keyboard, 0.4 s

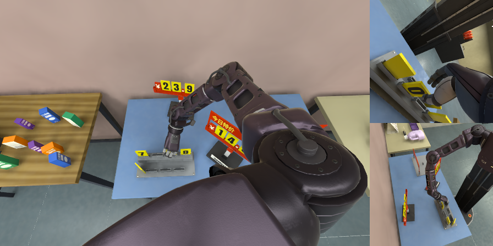R -69 707 246, -36 93 -2, 4 0 -100, 25, tips 12 21 105, 17 58 105, 3 58 105, -10 58 102, -24 60 92. Base. Camera 853, 0 88 48, 100 0 0

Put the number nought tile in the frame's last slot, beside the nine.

> d1 f17 s1
